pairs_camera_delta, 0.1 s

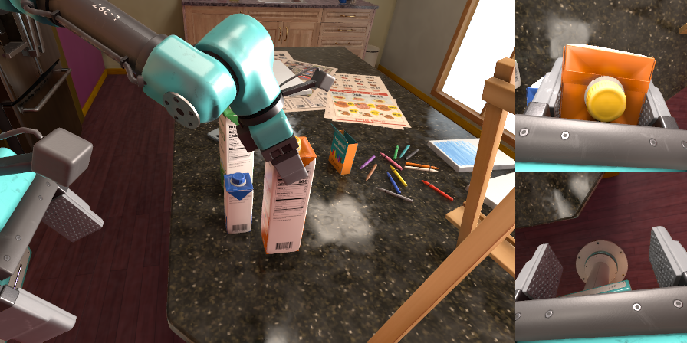R -172 86 276, 42 68 61, 18 59 -79, 94. L 50 -17 509, 43 68 59, 15 59 -79, 63. Camera 512, 5 -80 -60

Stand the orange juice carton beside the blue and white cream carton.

R: position x=+0 y=+0 z=+0 | L: position x=-44 y=+4 z=-10 rotation rx=+0.0 ry=-0.4 rz=-0.3 grip=-5
